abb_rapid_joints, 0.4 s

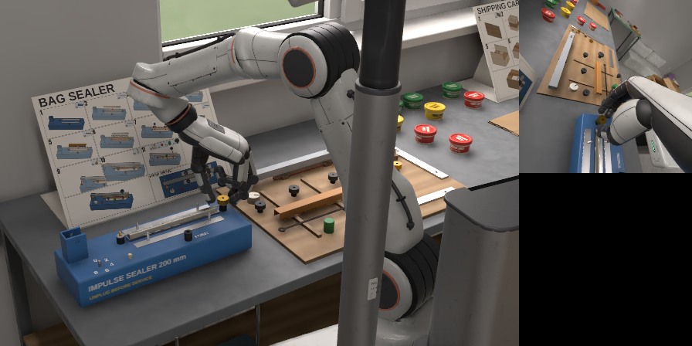R joints -23 24 92 -62 109 100, 560 94 102, -1 1 -100, -28 -96 -1, 26, tips 21 43 177, 34 90 178, 9 90 178, -14 57 94, -30 56 84. Torso joints 388. Base. Camera -729 631 887, 80 -39 -47, -43 -90 1
MoveAbsJ [-23.4,23.5,92.2,-62.2,109.4,100.4], vmax, fine, tool0;
g_MoveTo 25.9;
Set_thumb [20.8,42.7,177.0];
Set_index [33.7,89.9,178.4];
Set_middle [9.1,89.8,178.0];
Set_ring [-13.8,56.8,94.0];
Set_little [-30.0,55.7,84.4];
Set_torso [388.5];
Set_base [0.0,0.0,0.0];

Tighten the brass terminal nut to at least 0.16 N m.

MoveAbsJ [-25.4,7.3,114.1,-62.7,72.5,85.0], vmax, fine, tool0;
g_MoveTo 26.3;
Set_thumb [21.0,42.2,177.0];
Set_index [33.7,89.9,178.5];
Set_middle [9.1,90.0,178.0];
Set_ring [-13.8,56.8,93.7];
Set_little [-30.1,55.8,84.2];
Set_base [0.1,0.0,0.0];
